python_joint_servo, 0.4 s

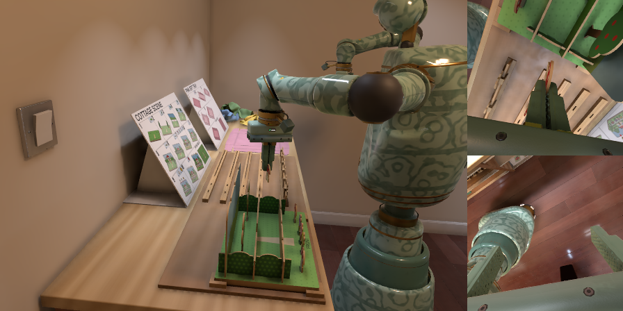R joints 31 120 -19 138 -92 89 -173, 283 -384 231, -1 0 -100, 0 -100 0, 110. L joints 118 82 -113 123 123 -103 14, 380 382 143, 1 0 -100, 85 52 0, 2. Torso joints 319. Base. Camera 143 1210 461, 35 -88 -32, -92 -39 3
right.servo_j([0.535, 2.101, -0.332, 2.404, -1.602, 1.552, -3.014])
right.gripper.move(0.110)
left.servo_j([2.054, 1.424, -1.969, 2.139, 2.145, -1.801, 0.247])
left.gripper.move(0.002)
torso.move(0.319)
base.move(0.000, 0.000, 0.000)

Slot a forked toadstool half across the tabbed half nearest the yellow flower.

right.servo_j([0.534, 2.101, -0.331, 2.404, -1.602, 1.552, -3.014])
left.servo_j([2.086, 1.617, -1.929, 2.143, 2.199, -1.943, 0.443])
left.gripper.move(0.000)
